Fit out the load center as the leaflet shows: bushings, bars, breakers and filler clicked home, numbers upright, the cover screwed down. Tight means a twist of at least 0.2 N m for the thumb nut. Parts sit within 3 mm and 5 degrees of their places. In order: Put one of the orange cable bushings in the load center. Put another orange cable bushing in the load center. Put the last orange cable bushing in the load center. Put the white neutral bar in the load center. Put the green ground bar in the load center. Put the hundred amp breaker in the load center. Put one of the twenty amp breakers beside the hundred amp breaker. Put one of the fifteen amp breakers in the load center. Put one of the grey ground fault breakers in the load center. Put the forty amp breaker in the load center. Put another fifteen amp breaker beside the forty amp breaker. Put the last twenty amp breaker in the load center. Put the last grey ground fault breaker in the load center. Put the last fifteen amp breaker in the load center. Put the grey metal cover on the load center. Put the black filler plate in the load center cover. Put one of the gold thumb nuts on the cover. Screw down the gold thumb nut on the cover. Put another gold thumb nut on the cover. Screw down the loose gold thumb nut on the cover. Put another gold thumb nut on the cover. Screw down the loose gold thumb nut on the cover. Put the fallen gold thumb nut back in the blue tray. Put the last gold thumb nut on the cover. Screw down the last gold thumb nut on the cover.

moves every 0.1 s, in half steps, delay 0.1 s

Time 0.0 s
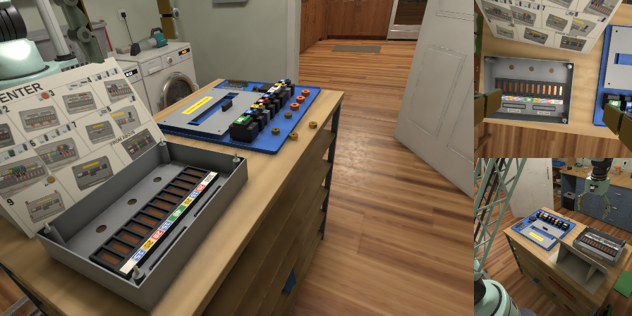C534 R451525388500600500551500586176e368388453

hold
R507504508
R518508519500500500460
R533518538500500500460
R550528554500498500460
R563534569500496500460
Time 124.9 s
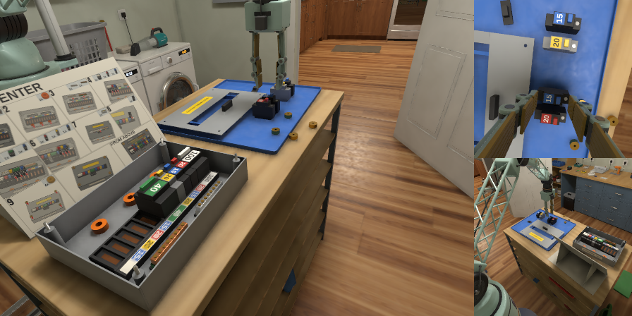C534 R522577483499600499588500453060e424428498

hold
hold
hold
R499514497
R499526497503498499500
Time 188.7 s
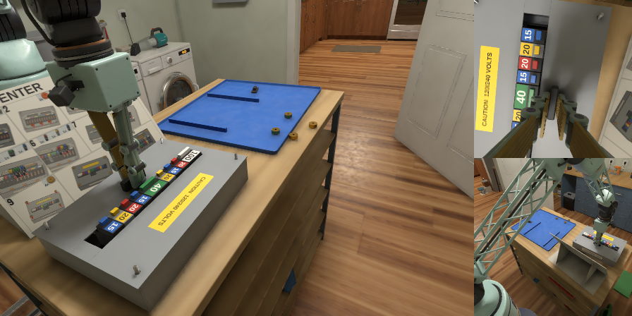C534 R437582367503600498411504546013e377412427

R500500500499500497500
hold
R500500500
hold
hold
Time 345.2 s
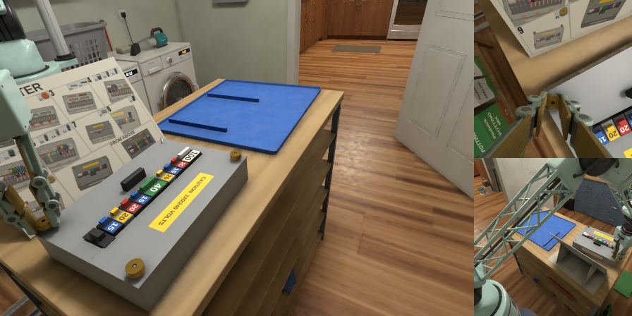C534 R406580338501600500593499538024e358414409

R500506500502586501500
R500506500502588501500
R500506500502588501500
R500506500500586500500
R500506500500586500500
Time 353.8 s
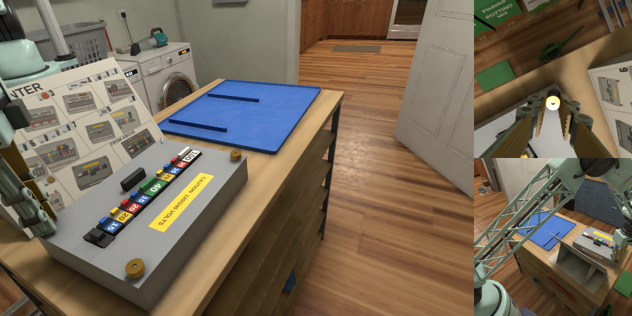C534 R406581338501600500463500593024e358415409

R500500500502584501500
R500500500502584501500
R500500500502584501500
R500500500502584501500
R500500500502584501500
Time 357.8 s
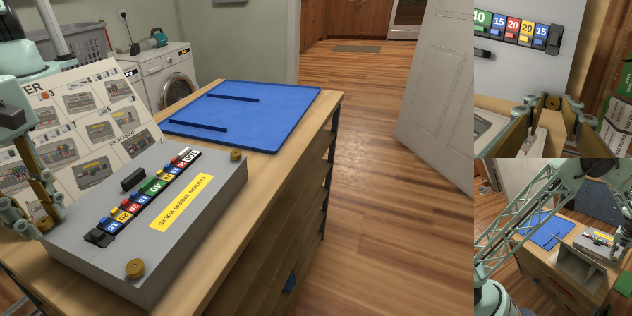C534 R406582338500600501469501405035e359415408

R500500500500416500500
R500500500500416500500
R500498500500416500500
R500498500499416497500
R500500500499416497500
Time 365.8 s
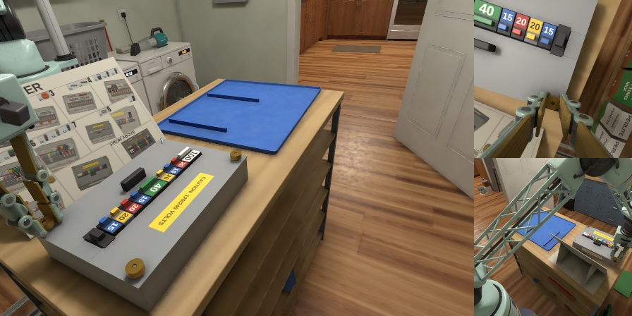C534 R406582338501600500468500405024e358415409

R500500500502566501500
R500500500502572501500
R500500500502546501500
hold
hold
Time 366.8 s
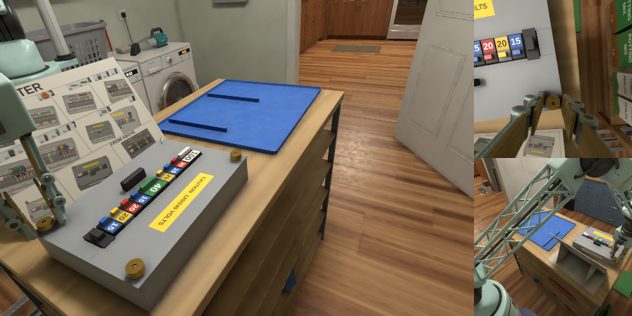C534 R406582338500600501430501429035e359415408

R500500500500478500500
R500500500501446498500
R500500500501424498500
R498500499498416499500
R500500500498416499500
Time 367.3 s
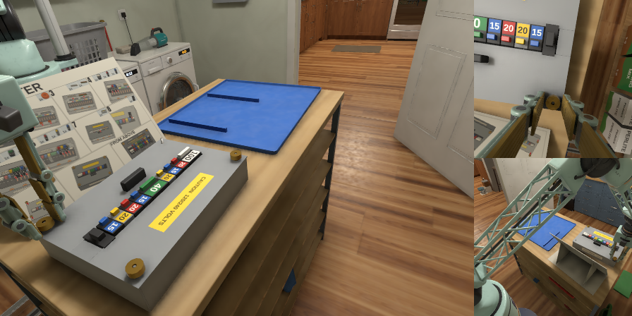C534 R406582338500600501462501407035e359416408

R500500500500416500500
R500500500500416500500
R500500500501416498500
R500498500501416498500
R500500500500416500500
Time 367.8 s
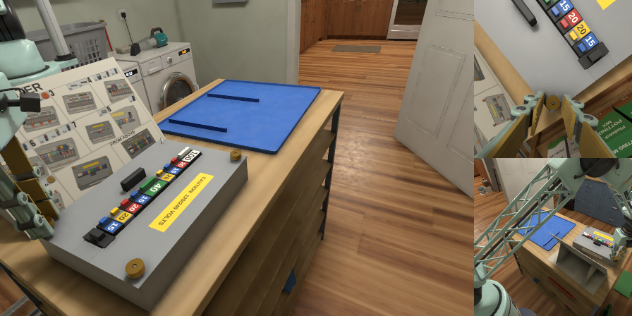C534 R406581338501600501537501407035e359415408

R500502500500418500500
R500500500498416499500
R500500500499416497500
R499498502500416500500
R500500500500416500500
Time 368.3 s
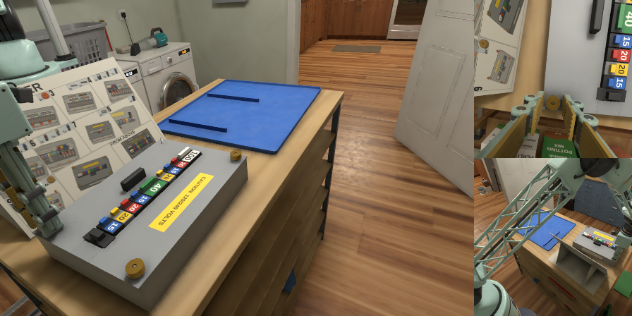C534 R406582338501600501590500457035e358415408

R501500498500418500500
R500500500500418500500
R500500500500416500500
R500500500501416498500
R500500500501416498500
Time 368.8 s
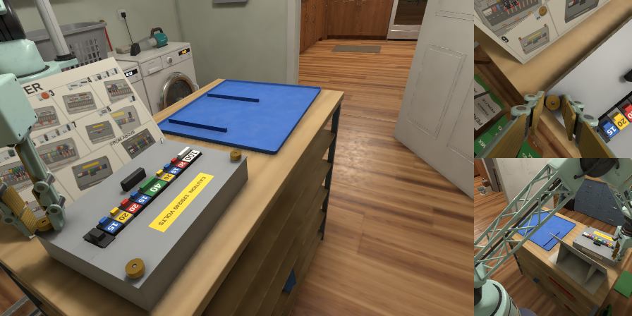C534 R406582338500600501595500531035e359415408

R500500500498416499500
R500500500498416499500
R500500500500416500500
R498498499500416500500
R500500500500418500500
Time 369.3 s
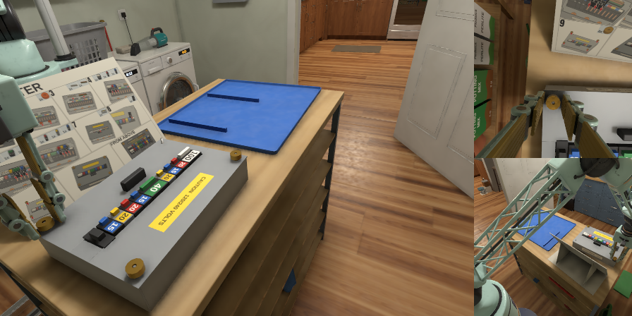C534 R406582338500600501548499588035e359415408

R500498500501418498500
R500500500501416498500
R500500500500416500500
R500500500498416499500
R500500500498416499500
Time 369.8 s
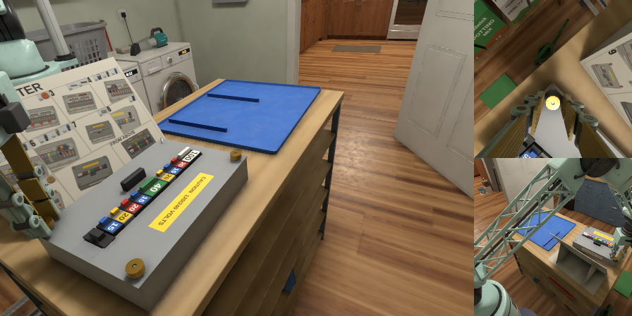C534 R406581338500600501475499597035e359415408

R500500500500416500500
R500500500500416500500
R500502500501418498500
R499500502501418498500
R500498500499416497500
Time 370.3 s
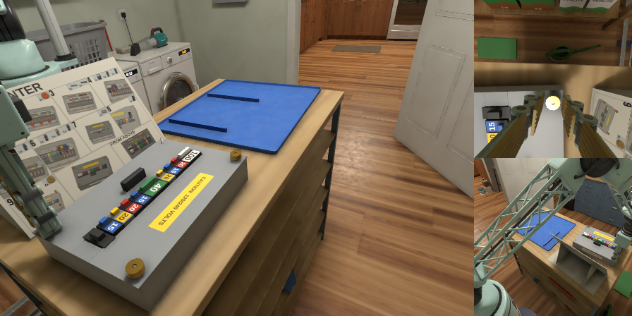C534 R405581338500600501416500554035e359415408

R501500498498416499500
R498500499500426500500
R500500500500456500500
hold
hold
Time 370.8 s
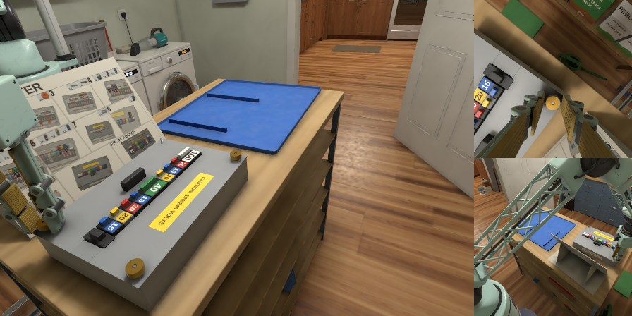C534 R406581338500600501400500498035e359415408

hold
R500500500500502500465
hold
R500500500500500500500
hold
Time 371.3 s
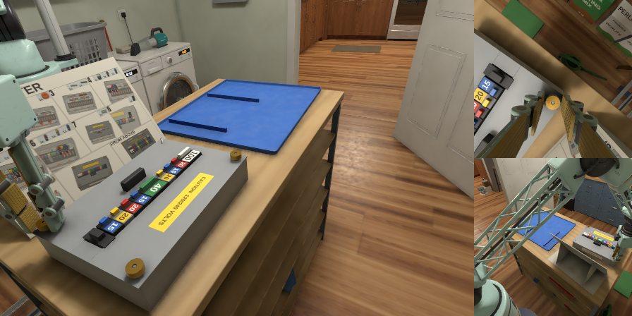C534 R406581338500600501400500499030e358415408

hold
hold
R500500500500510500500
R500500500500540500500
R500500500500568500500
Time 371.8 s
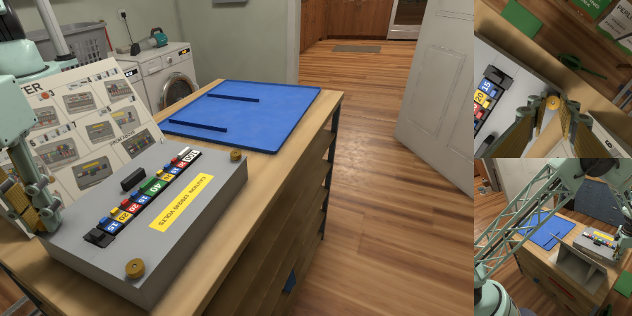C534 R406581338501600501400501505024e358415408

R500500500502582501500
R500500500502584501500
R500500500501584503500
R500500500501584503500
R500500500501584503500
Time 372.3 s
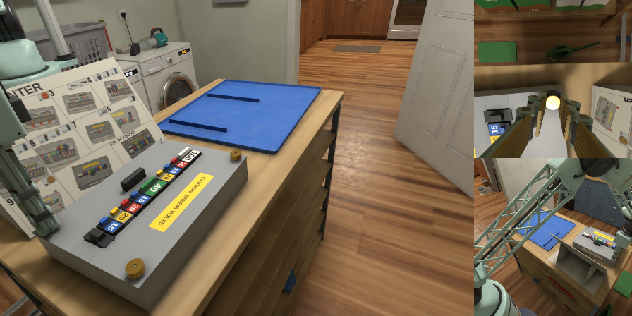C534 R406581338501600500429500570024e358415409

R500500500502584501500
R500500500502584501500
R500500500502584501500
R500500500502584501500
R500500500502584501500
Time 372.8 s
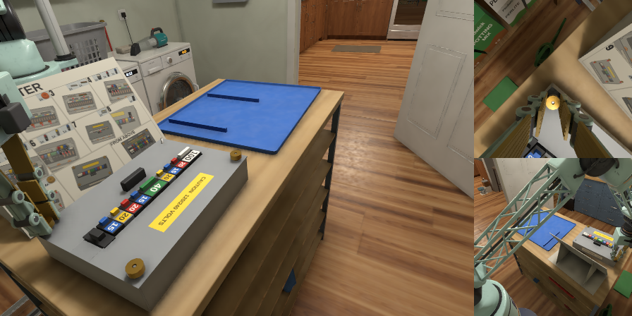C534 R406581338501600500496500600024e358415409

R500500500502584501500
R500500500502584501500
R500500500502584501500
R500500500502584501500
R500500500503582499500
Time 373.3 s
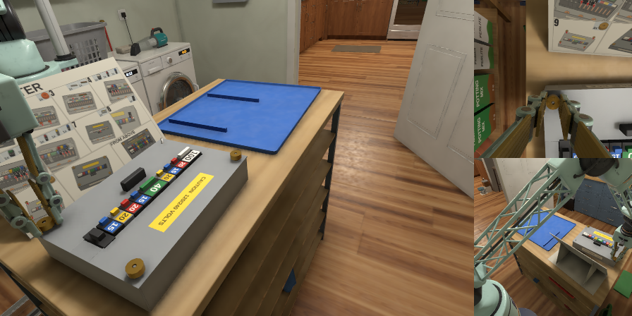C534 R406581338500600500566500575024e359415409

R500500500503582499500
R500500500502584501500
R500500500502584501500
R500500500502584501500
R500500500500584500500
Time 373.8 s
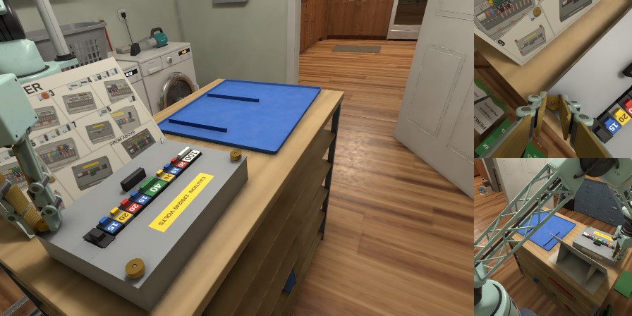C534 R406581338500600501600500510024e359415409

R500502500500584500500
R500502500502582501500
R500502500502584501500
R500502500502584501500
R500502500500584500500
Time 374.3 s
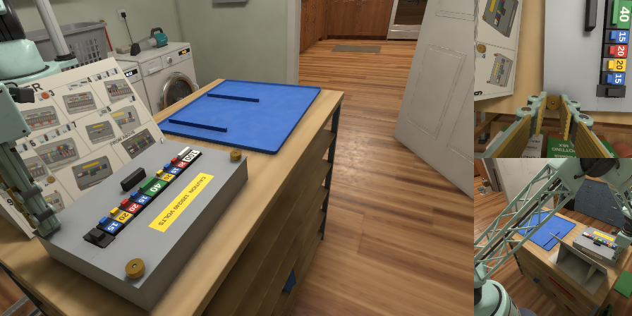C534 R406581338501600501579500439024e358415408

R500502500502584501500
R500502500502584501500
R500502500502582501500
R500502500502584501500
R500502500501584503500
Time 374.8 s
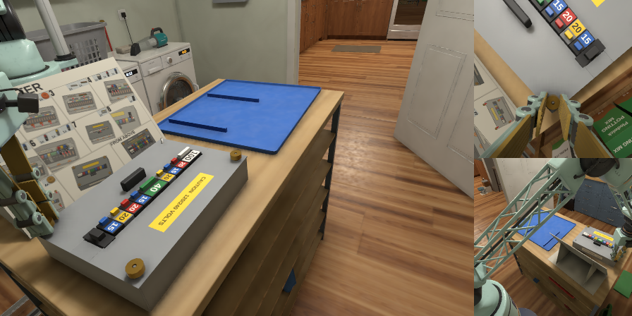C534 R406581338501600501516500401024e358415408

R500502500501584503500
R500502500502584501500
R500502500501584498500
R500502500500582500500
R500502500502556501500
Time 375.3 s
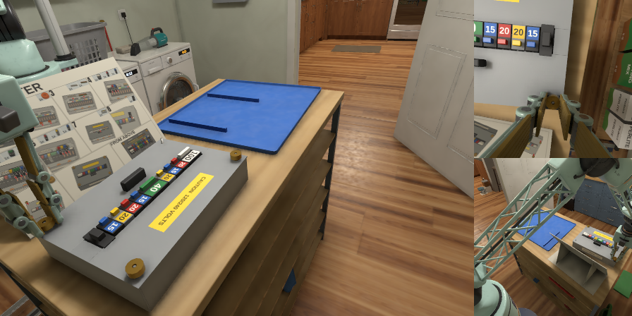C534 R406582338500600500444501417024e359415409

R500502500502524501500
hold
hold
R500502500500500500511
hold
hold
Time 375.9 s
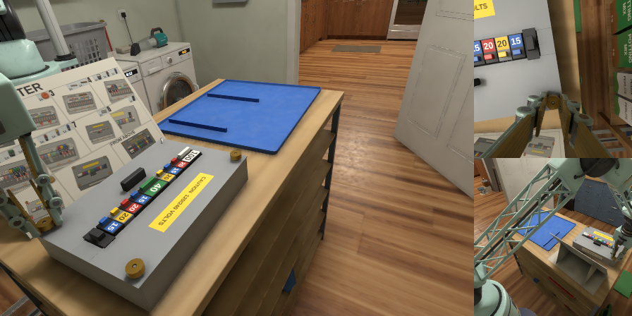C534 R406582338500600501430501429025e359415408

hold
R500498500500496500500
R500498500500472500500
R500500500500440500500
R500500500501420498500
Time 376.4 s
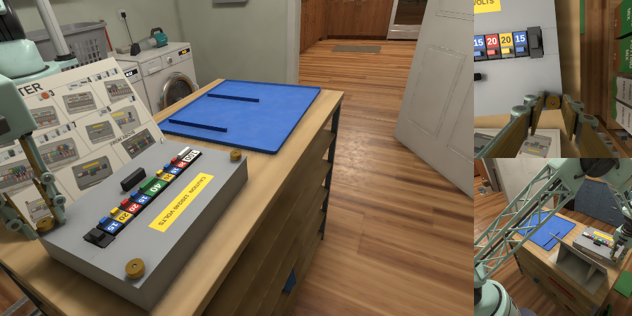C534 R406582338500600501440501420035e359415408

R500500500501416498500
R500500500498416499500
R500500500498416499500
R500500500500416500500
R501498498500416500500
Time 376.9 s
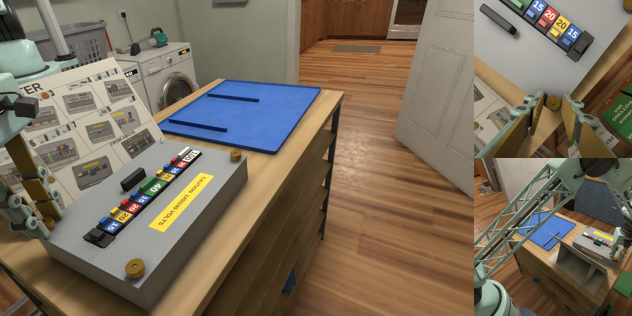C534 R406582338500600500511500401035e359415408

R500500500501416498500
R500500500501418498500
R498500499500416500500
R500500500500416500500
R499500502498416499500
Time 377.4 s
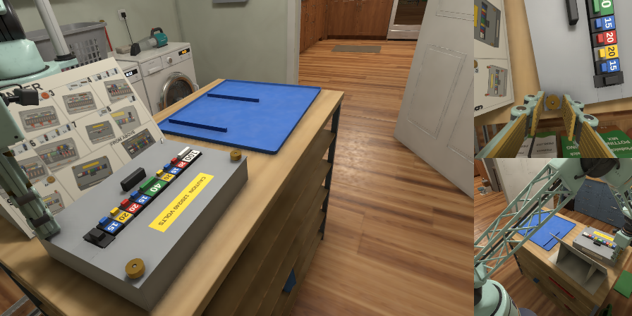C534 R406582338500600501576500435035e359415408

R500500500498416499500
R500500500500416500500
R501498498500418500500
R500500500501418498500
R500500500501418498500
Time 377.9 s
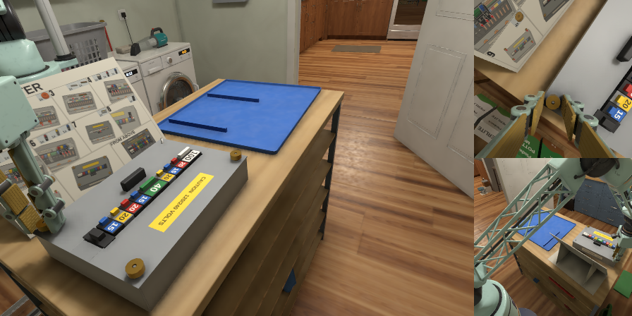C534 R406582338500600501600500504035e359415408

R500500500500416500500
R500500500500416500500
R500500500500416500500
R500500500498416499500
R500500500498416499500
